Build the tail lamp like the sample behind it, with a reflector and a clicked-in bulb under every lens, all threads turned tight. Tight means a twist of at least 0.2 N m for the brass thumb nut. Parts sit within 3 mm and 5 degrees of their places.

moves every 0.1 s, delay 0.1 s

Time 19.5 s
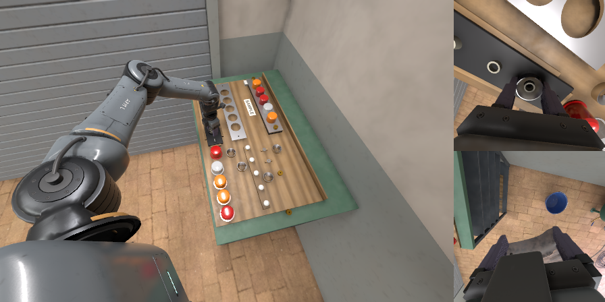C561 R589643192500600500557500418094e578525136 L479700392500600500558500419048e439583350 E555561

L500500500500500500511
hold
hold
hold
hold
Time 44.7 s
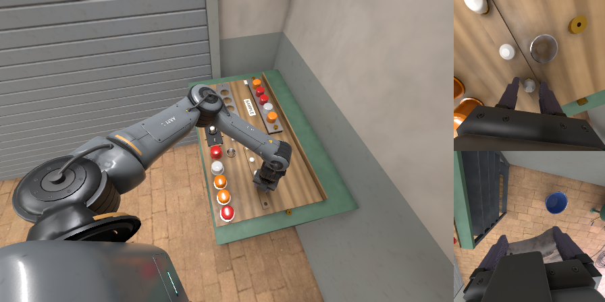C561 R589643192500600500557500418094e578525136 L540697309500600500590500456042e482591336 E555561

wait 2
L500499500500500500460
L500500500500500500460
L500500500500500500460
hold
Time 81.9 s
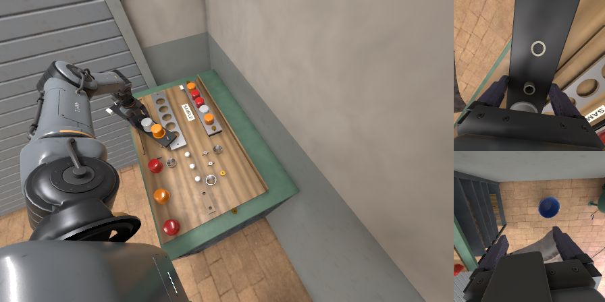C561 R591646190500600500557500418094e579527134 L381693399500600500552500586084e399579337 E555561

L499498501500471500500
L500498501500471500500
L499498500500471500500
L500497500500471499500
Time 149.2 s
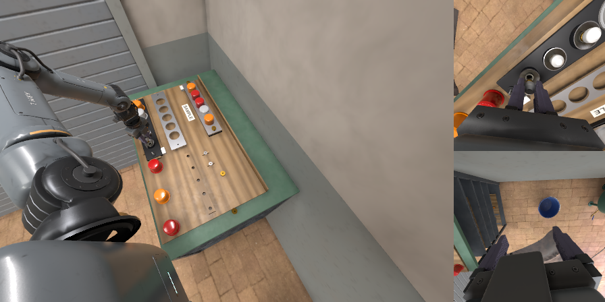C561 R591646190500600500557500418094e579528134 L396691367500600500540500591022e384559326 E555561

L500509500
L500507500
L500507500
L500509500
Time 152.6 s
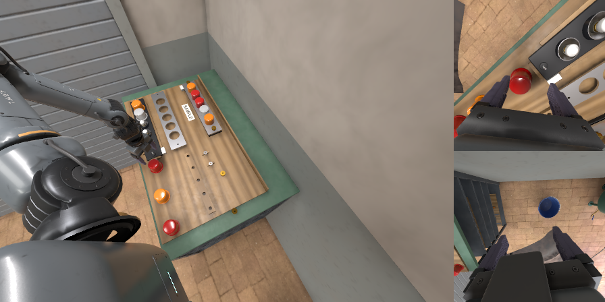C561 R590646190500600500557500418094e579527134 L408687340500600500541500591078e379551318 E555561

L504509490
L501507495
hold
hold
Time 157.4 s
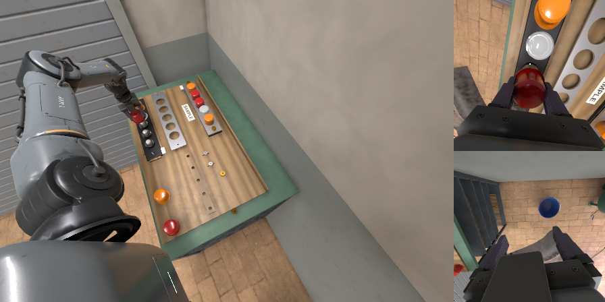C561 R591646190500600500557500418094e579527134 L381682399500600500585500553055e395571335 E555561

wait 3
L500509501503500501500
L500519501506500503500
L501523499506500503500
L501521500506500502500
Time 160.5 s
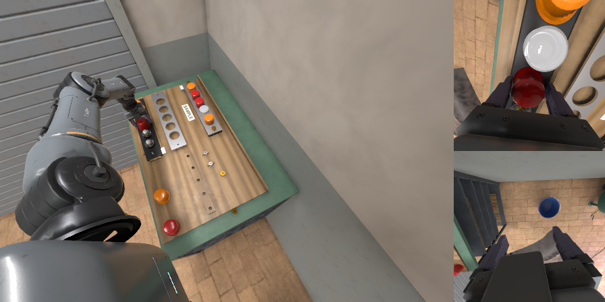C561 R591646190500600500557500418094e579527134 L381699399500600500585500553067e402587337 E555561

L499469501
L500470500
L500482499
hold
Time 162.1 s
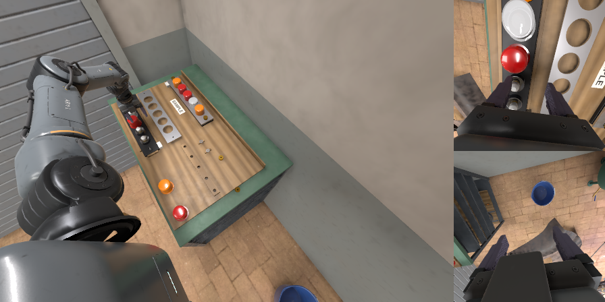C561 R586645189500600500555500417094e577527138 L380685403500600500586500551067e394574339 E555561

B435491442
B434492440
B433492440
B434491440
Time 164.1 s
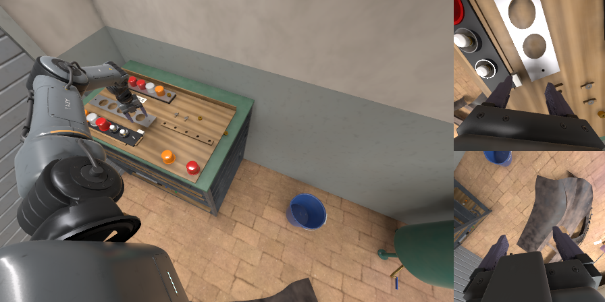C560 R591642197500600500557500418094e580524141 L380682406500600500585500553067e396571341 E555561

L520500476
L527500467
L532500463
L534500461
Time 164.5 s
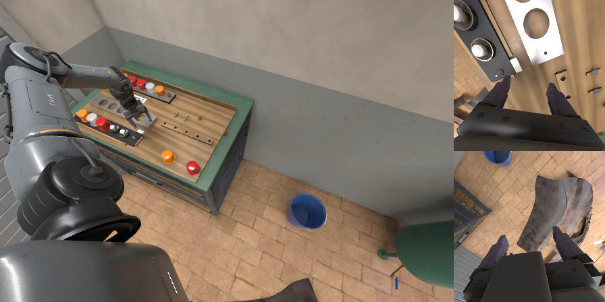C560 R591642197500600500557500418094e580524141 L390682394500600500585500553077e391562338 E555561

L534500460
L534500459
L534500459
L534501460e493495493
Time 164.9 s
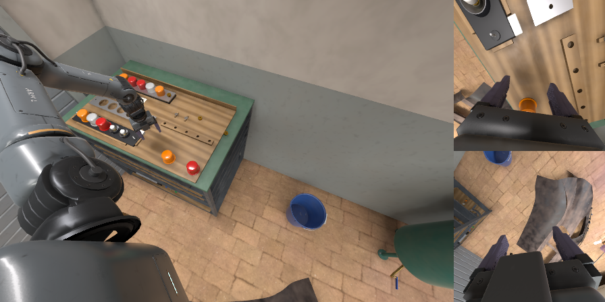C560 R591642197500600500557500418094e580524141 L405682377500600500585500553077e387553334 E555561

L533502462e496499496
L530503464
L526505469
L520508477
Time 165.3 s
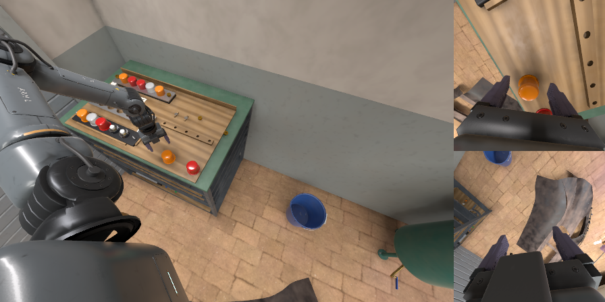C560 R591642197500600500557500418094e580523141 L419682360500600500585500553077e385551332 E555561

L513510484
L507509491
L503507497
L500504500
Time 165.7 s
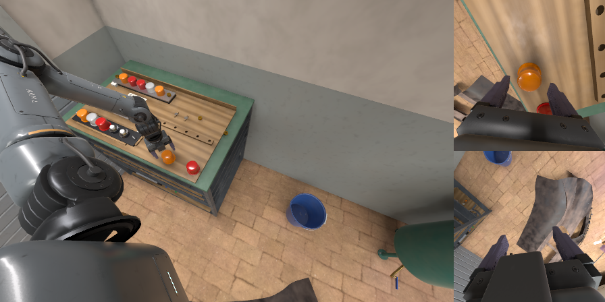C560 R591642196500600500557500418094e580523141 L424686354500600500585500553077e387554334 E555561

hold
L500500500
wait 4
L501500501
hold
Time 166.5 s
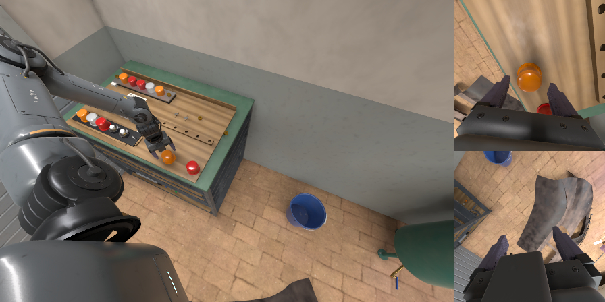C560 R591642197500600500557500418094e580523141 L424687354500600500585500553077e387555334 E555561

hold
hold
L500509499
L500517499
L501521499
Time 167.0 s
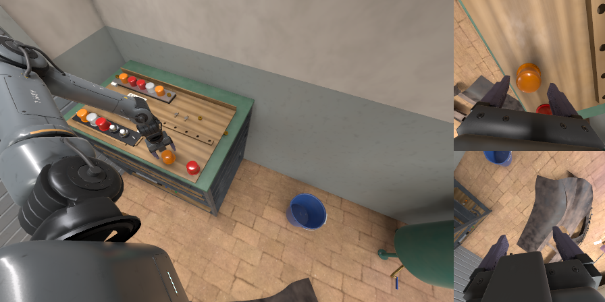C560 R591642197500600500557500418094e580523141 L424689354500600500585500553077e388556335 E555561

L500522500
L500517500
L500510500
L500505500
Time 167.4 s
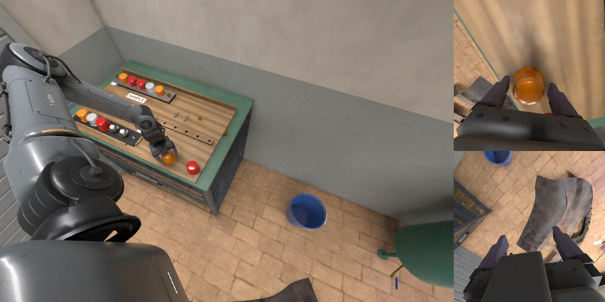C560 R591642196500600500557500418094e580523141 L424697354500600500585500553077e391562338 E555561

hold
hold
L500500500500500500472
hold
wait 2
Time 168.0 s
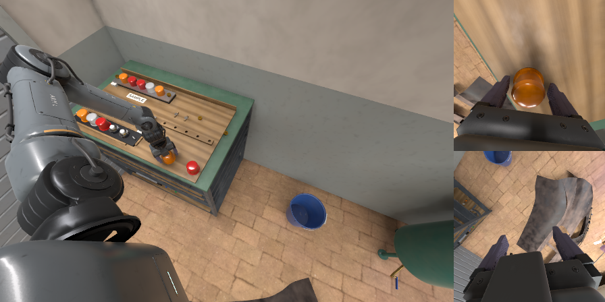C560 R591642197500600500557500418094e580523141 L424699354500600500585500553077e391563338 E555561

hold
hold
hold
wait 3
L498485501
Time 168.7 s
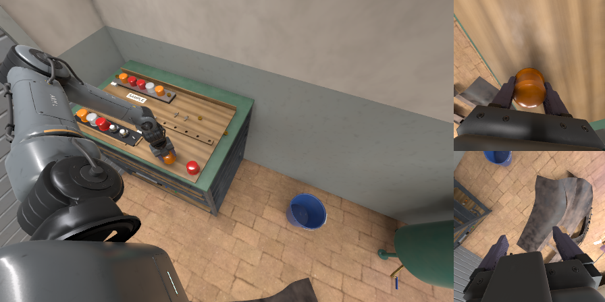C560 R591642197500600500557500418094e580523141 L424699354500600500585500553055e391563338 E555561

L495468502
L485460509500499500500
L475460514500497500500e483469480
L465470519500494500500
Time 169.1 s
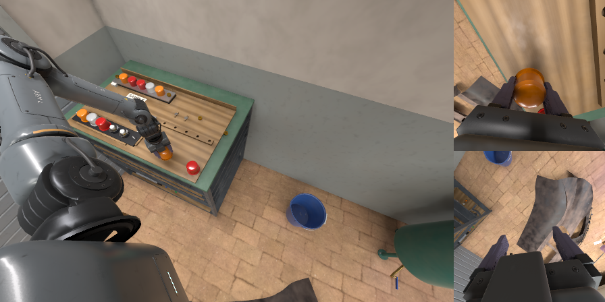C560 R591642197500600500557500418094e580523141 L421687356500600500584500554055e387554334 E555561

L457483523499491500500
L453492525500489500500
L452497526500489500500
L451500526500489500500
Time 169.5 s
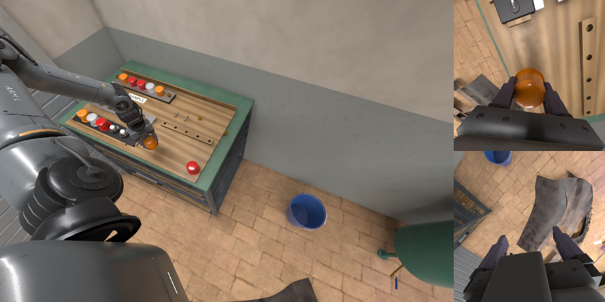C560 R591642197500600500557500418094e580524141 L403678365500600500577500564055e383547328 E555561

L452500526501489501500
L452500526501489501500
L453500525500490500500
L455500524500490500500
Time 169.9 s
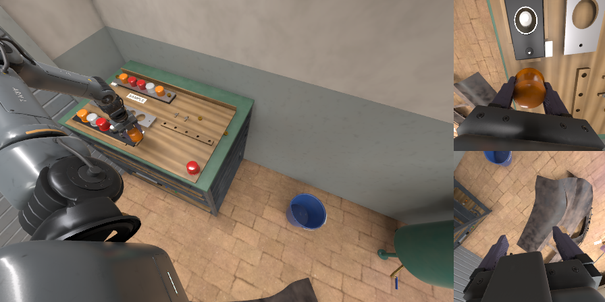C560 R591642196500600500557500418094e580524141 L382679377500600500565500576055e383549329 E555561

L459500522500491500500
L468500518500493500500
L476500513501494501500
L484500508501496501500
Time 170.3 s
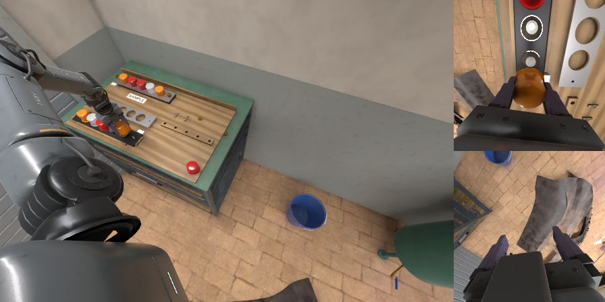C560 R591642197500600500557500418094e580524141 L364678386501600499554500584055e385556333 E555561

L491500505
L495500503500499500500
L496500502
hold
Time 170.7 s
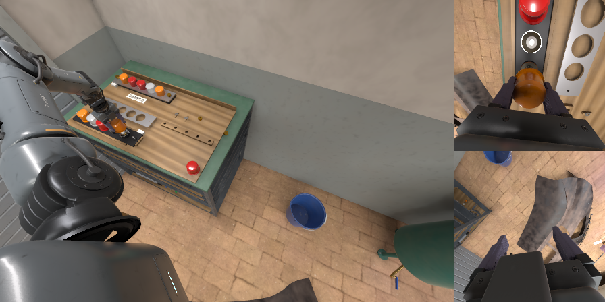C560 R591642197500600500557500418094e580524141 L358678389500600500550500586055e386559334 E555561

L500500500
hold
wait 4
L500509500501500503500
L499519501502500505500
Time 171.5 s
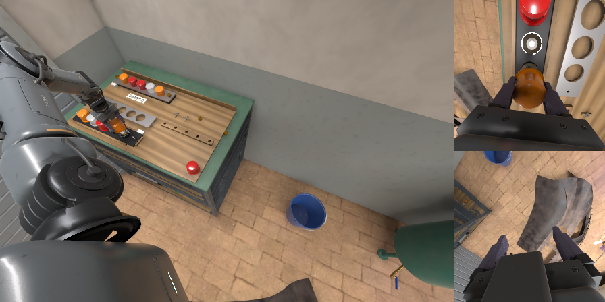C560 R591642197500600500557500418094e580524141 L358679389500600500550500586055e386559334 E555561

L500523500503500506500
L499521500503499506500
L499517501502500505500
L499513500501500503500
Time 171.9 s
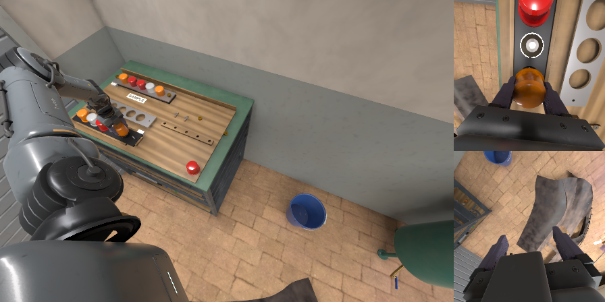C560 R591642196500600500557500418094e580524141 L358687389492600504550501587055e388564336 E555561

L500508500
L500505500
L499503501
L498502501
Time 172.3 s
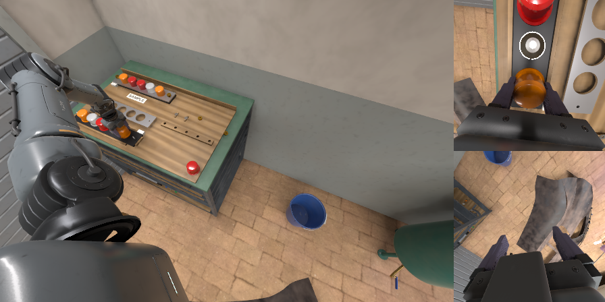C560 R591642197500600500557500418094e580524141 L358692389489599504550502587055e390567338 E555561

L498502500499500497500
L499503500498500495500
L499505500498500495500
L500506501499500496500
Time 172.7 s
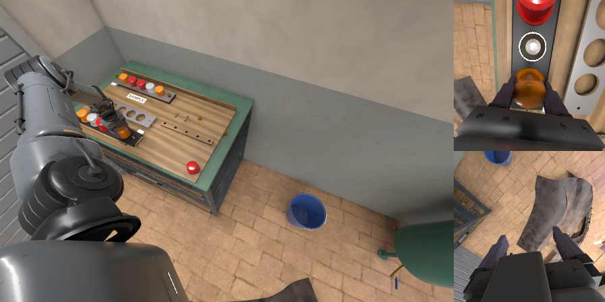C560 R591642197500600500557500418094e580524141 L357693390493600503550501587055e391569338 E555561

L500506501499500496500
L500505500498500496500
L500503499
hold
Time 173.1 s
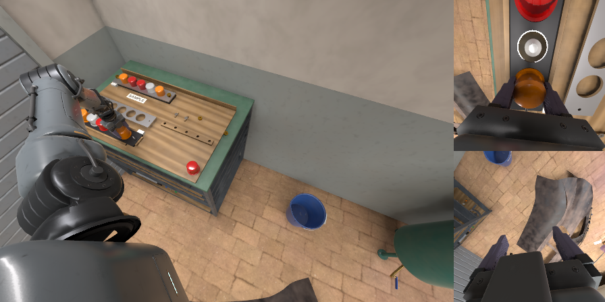C560 R591642197500600500557500418094e580524141 L357696390499600500550500587055e393574339 E555561

L500501500
hold
hold
L500501500500500500513
hold
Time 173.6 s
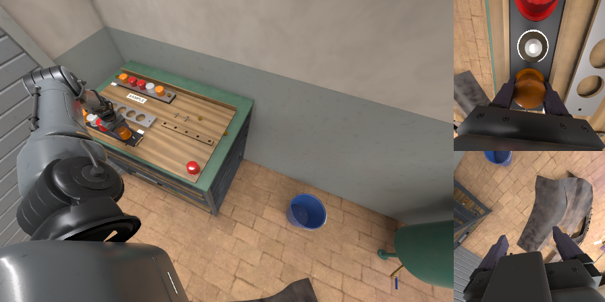C560 R591642197500600500557500418094e580524141 L357696390500600500550500587055e393575339 E555561

hold
hold
hold
hold
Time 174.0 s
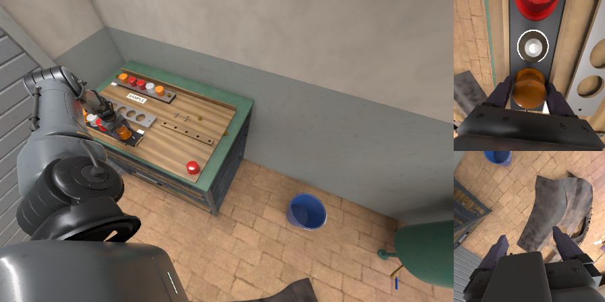C560 R591642196500600500557500418094e580524141 L357696390500600500550500587068e393575339 E555561

L500497500
L503485498
L509473495500501500510
L523470489500503500500
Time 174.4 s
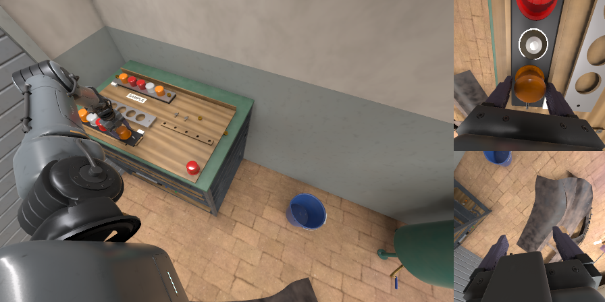C560 R591642197500600500557500418094e580524141 L358692389500600500550500587075e392571339 E555561

L538475481499507500500
L546485477499510500500
L548493476500511500500e491479488
L549498475500512499500
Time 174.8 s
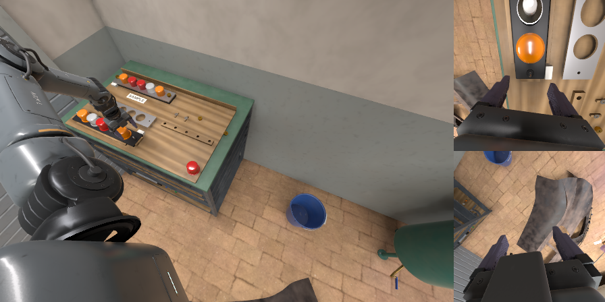C560 R591642197500600500557500418094e580524141 L375682381499600500560500580078e385554332 E555561

L549500475499512499500
L548501475499512500500
L549501475500512500500
L549501475500511500500
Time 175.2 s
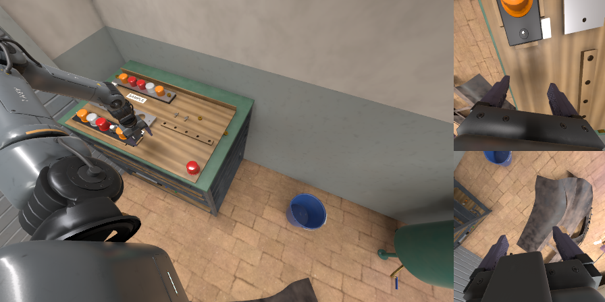C560 R591642197500600500557500418094e580524141 L397682370500600500574500568078e384549330 E555561

L549500475499511500500
L549500476499512499500
L549500476500512499500
L548501475500512500500
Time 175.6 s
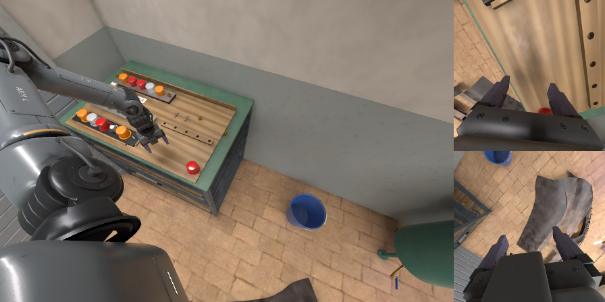C560 R591642197500600500557500418094e580524141 L419682359500600500585500553078e385550331 E555561

L549501475500512500500
L549500475500512500500
L548501476500511500500
L545503478499510500500
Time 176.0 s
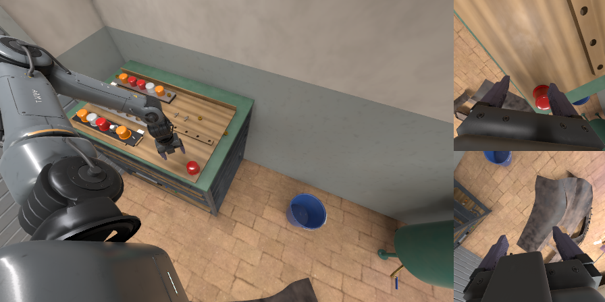C560 R591642197500600500557500418094e580524141 L440682348500600501593500537078e389557336 E555561

L540505480499510500500
L530508485
L520510489
L511509494500500500500
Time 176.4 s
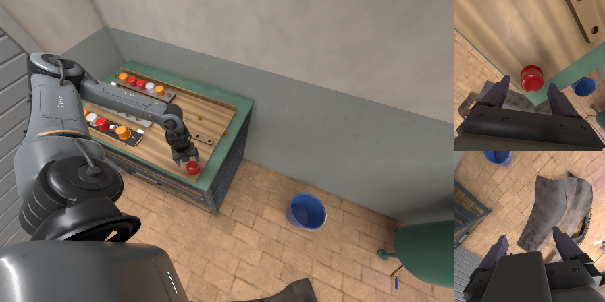C560 R591642196500600500557500418094e580524141 L456685340500600500596500526078e397569342 E555561

L505508498
hold
hold
hold
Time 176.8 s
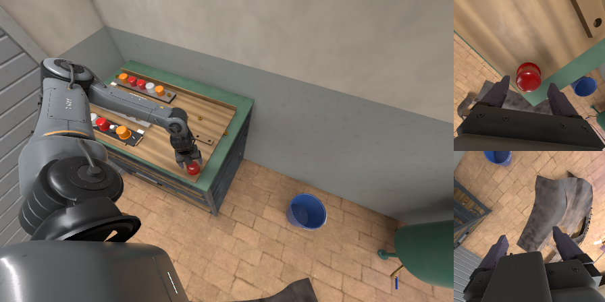C560 R591642197500600500557500418094e580524141 L458687339500600500596500526078e399573343 E555561

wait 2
L499509500
L499518499
L499521499
L499521500
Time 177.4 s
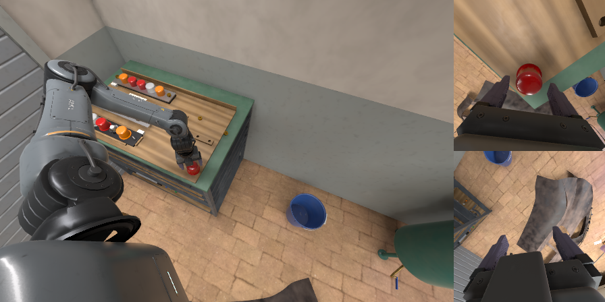C560 R591642197500600500557500418094e580524141 L458691339500600500597500526078e400575344 E555561

L500517500
L500511500
L500505500
hold
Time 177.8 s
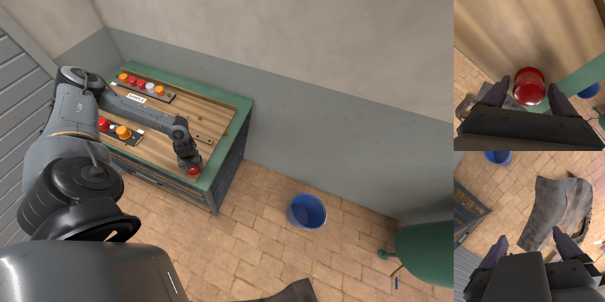C560 R591642196500600500557500418094e580524141 L458699339500600500597500526078e402579344 E555561

hold
L500500500500500500472
hold
hold
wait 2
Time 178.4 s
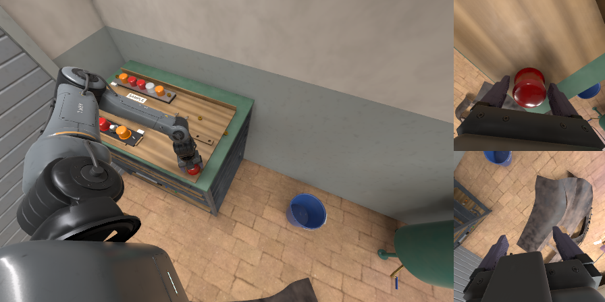C560 R591642197500600500557500418094e580524141 L458699339500600500597500526077e402580344 E555561

hold
hold
hold
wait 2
L500490500
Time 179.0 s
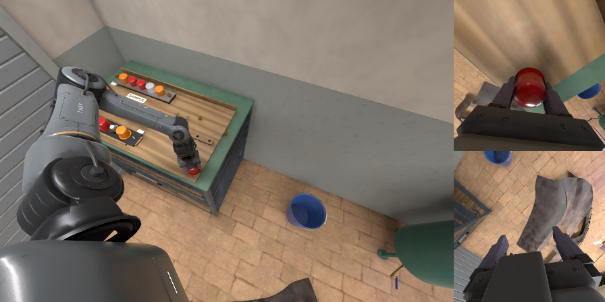C560 R591642197500600500557500418094e580524141 L458699339500600500597500526055e402580344 E555561

L500478500
L499467501
L500462500500500500500
L500465500
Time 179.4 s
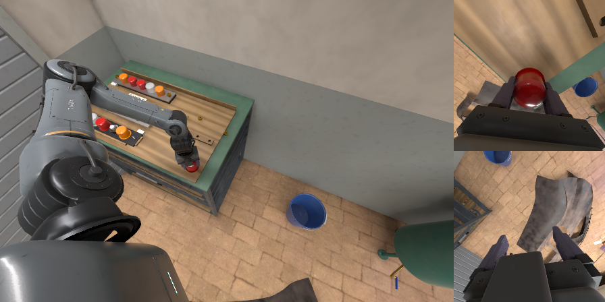C560 R591642197500600500557500418094e580524141 L458688339500600500597500526055e400574343 E555561

L500473500
L500486500
hold
L500500499
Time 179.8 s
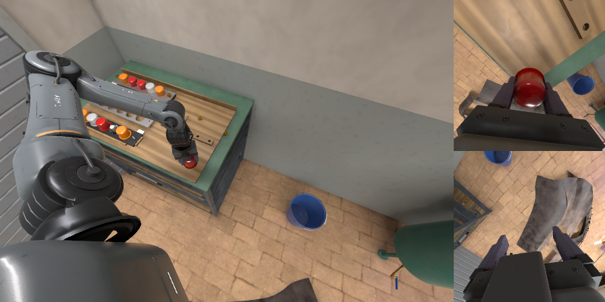C560 R591642196500600500557500418094e580524141 L458678339500600500597500526055e396568342 E555561

hold
B501500500
B505501503
B511503508
B519505514
